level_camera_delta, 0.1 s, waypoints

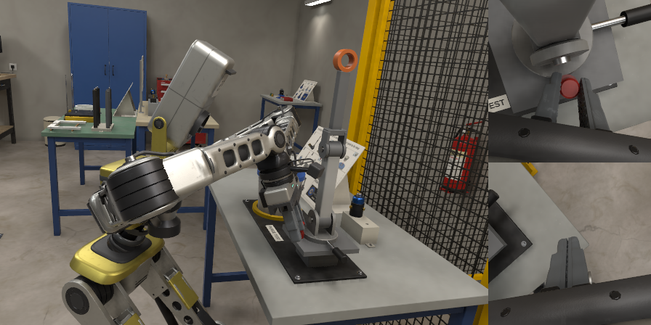R 136 347 695, 37 92 -9, -25 0 -97, 0. L 188 418 910, 40 91 -10, -24 0 -97, 21. Base. Camera 538, 2 27 96, 100 -8 0

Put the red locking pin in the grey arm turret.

R501501500500500500505 L500508500500500500480 B500500500
